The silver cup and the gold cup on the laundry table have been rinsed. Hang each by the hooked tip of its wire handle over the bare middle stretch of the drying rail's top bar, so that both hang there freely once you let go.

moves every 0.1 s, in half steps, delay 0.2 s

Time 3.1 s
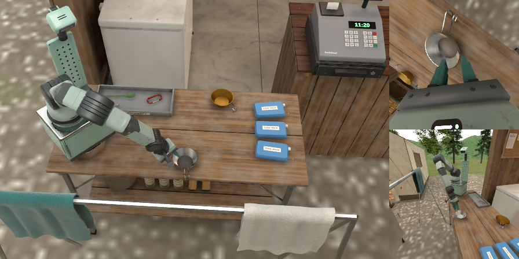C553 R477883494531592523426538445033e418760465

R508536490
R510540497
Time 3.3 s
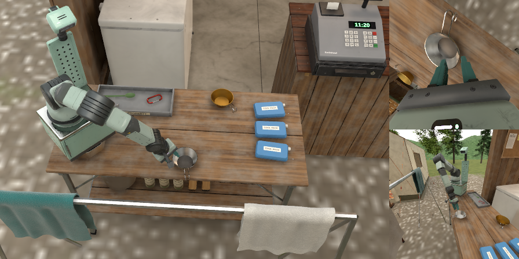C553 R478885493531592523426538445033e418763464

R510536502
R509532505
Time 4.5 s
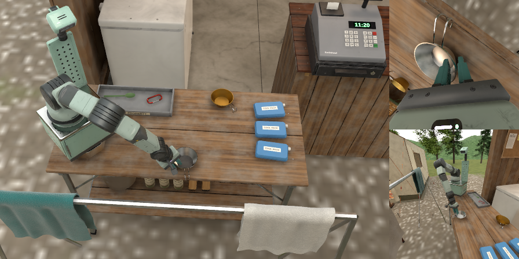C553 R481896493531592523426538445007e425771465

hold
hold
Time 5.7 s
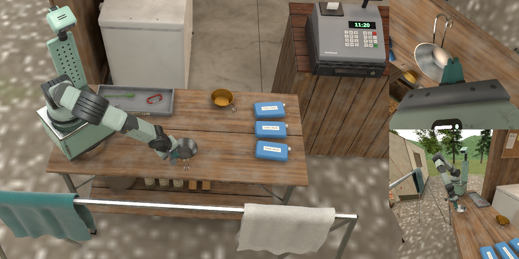C553 R480870492531593521426538444002e409752465

R475418446464504500500
R474430444462502499500
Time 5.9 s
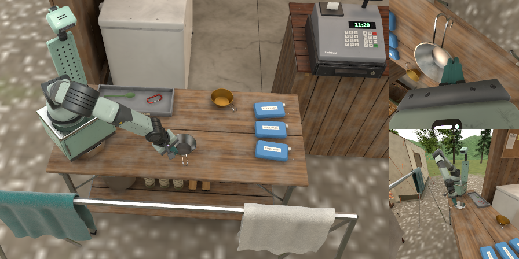C553 R478860488531594514426533442002e404743470

R472438441462504499500
R469440438460504498500
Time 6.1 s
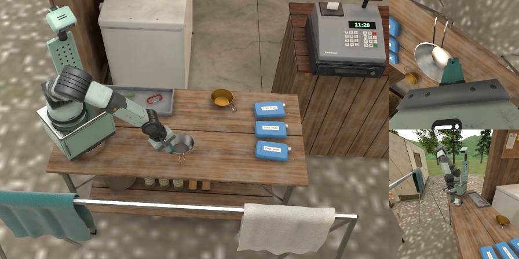C553 R475852482532595501425526439002e400734479

R470440436460504500500
R468444435460504500500
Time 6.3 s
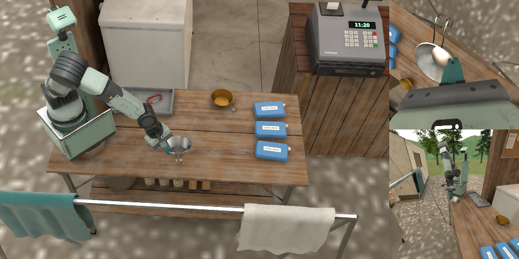C553 R472845476532594487424517437002e398728489

R469446433460504498500
R468444431460504498500
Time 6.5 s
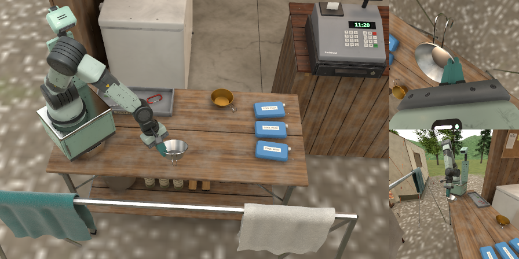C553 R470840471532592477424510436002e397726493

R466446430460504500500
R466448430460504500500
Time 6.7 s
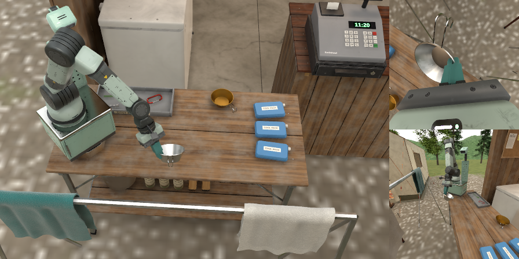C553 R466835464532587463423502436002e395723500

R468450431460504498500
R468450429460504498500
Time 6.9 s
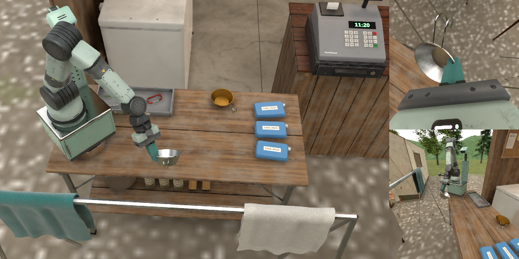C553 R462828455531579448422490439002e391721505

R467450428460504498500
R467452428460504498500
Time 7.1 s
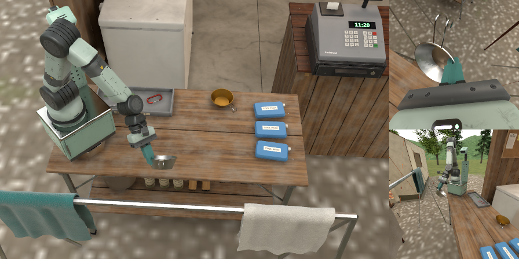C553 R458822447531570436421482442002e390720506

R467452426460504498500
R468452424460504500500
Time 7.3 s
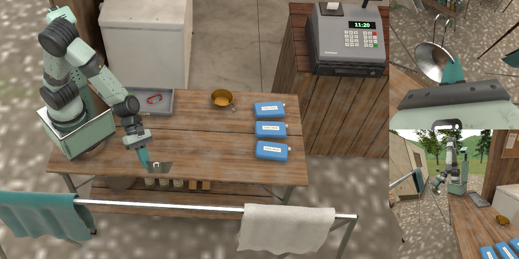C553 R455817440530561427420475446002e389720506

R467450422460504500500
R466452417467502498500
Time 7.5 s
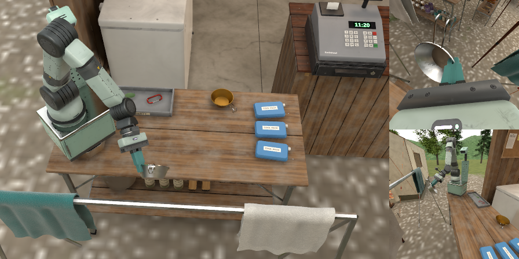C553 R452812432530550418419468451002e389720504

R468456418473502499500
R472464424483502500500
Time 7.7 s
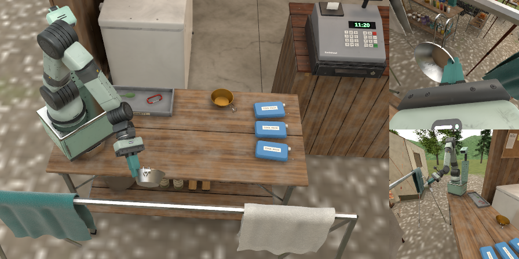C553 R449808426529540413418463456002e389720503

R480472437489502500500
R488482457
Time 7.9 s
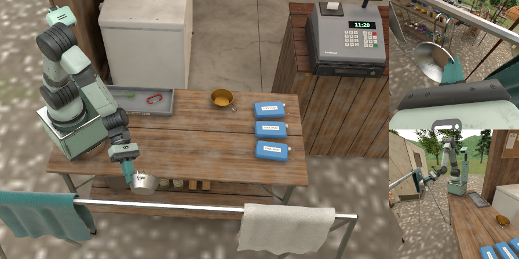C553 R446804417528531409418459460002e389721500

R495490473
R498496487
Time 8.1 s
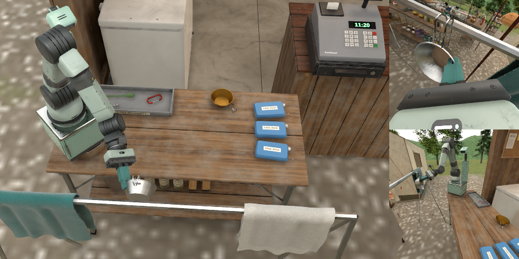C553 R443800409528527408418457463002e388721498

hold
hold
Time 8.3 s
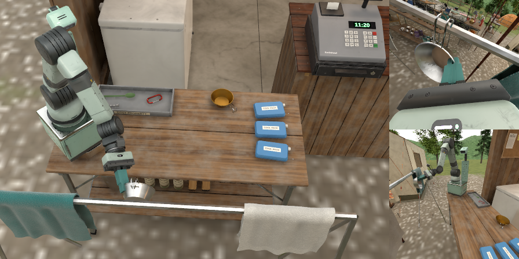C553 R443799406527527408418457463002e388722497

hold
R500498483
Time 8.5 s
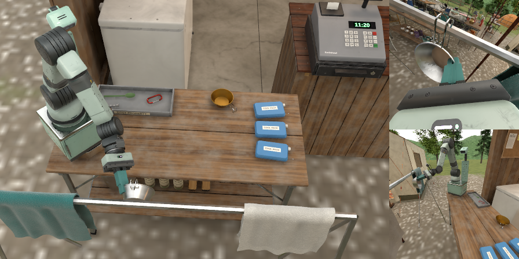C553 R443799406527527408418457463002e388722497

R498498463
R497498456501498498500
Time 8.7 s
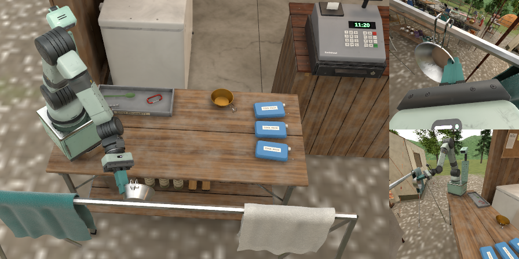C553 R443799405528527408418457463002e388722497

R496498458499498497500
R497504463
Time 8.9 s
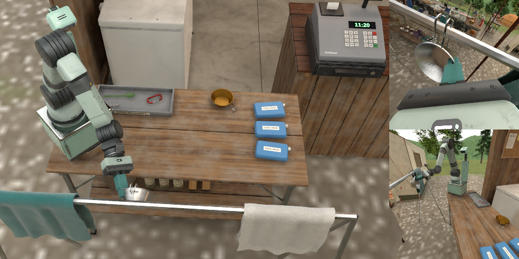C553 R442799400528527408418457462002e389723495

R498508470
R500512477
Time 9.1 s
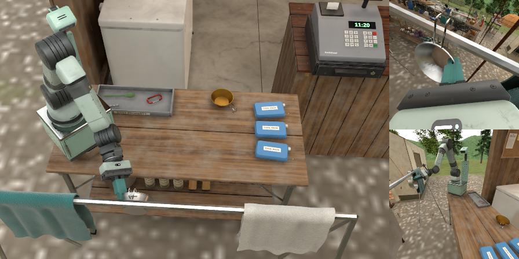C553 R442799397528527408418458462002e389723493

R500516483
R500518489
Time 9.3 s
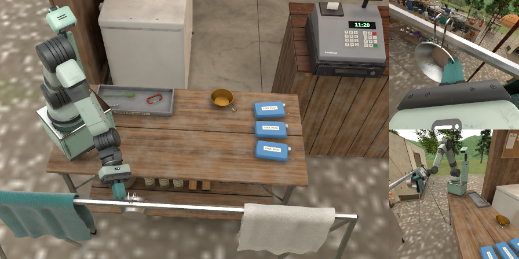C553 R442801394529527408418458462002e390725490

R500518494
R501516498
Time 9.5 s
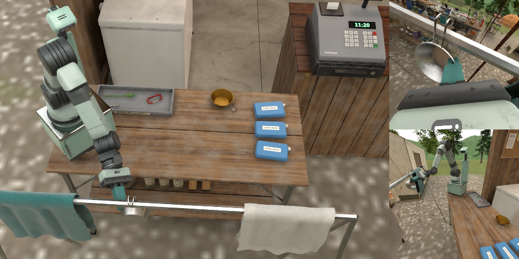C553 R442803392528527408418458462002e391726488

R500512500
R500508500
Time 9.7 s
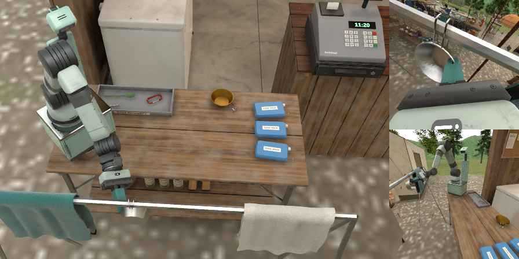C553 R442804392529527408418458462002e391727487

hold
hold
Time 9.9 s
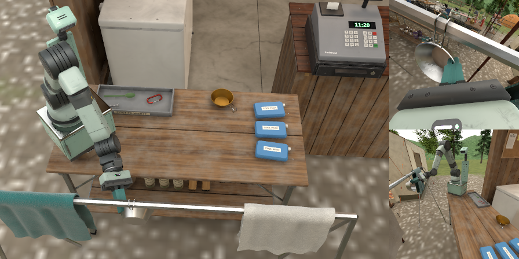C553 R442805392529527408418458462002e392727486

R500500500500500500532
hold
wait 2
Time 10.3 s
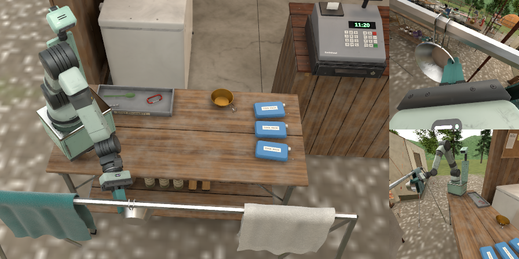C553 R442806392529527408418458462002e392727486

hold
hold
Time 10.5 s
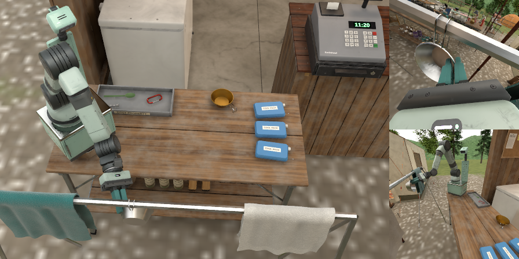C553 R442805392529527408418458462024e392727486

hold
hold
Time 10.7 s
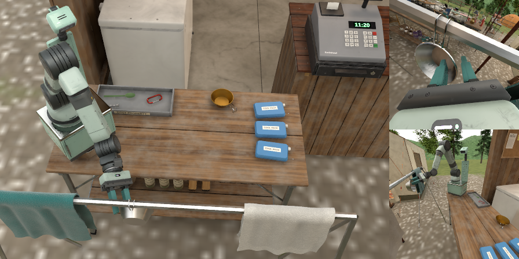C553 R442805392529527408418458462034e392727486

R495496513
R491492531
R488486551
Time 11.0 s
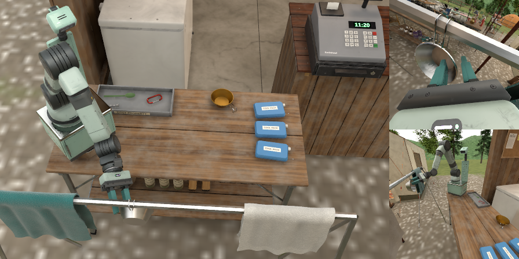C553 R442805392529527408418458462034e392727486

R488486568
R499494589
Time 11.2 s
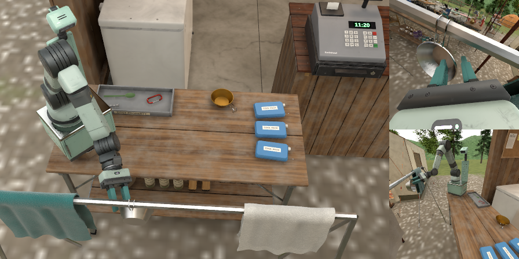C553 R441804396529527408418458462034e390725490

R514504603502498501500
R526514610506494502500
